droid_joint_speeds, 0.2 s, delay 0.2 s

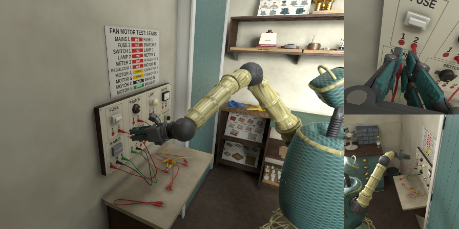R joints 141 -8 48 82 -105 -68 -71, 892 175 1123, 91 -30 -30, -31 -95 -2, 10. Torso joints 421. Base. Camera 617 921 1500, 15 -93 -34, -99 -17 2

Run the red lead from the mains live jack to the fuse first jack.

[-0.07, 0.00, -0.05, -0.14, 0.00, 0.09, -0.06, 1.00, 0.001, 0.000, 0.000, 0.00]
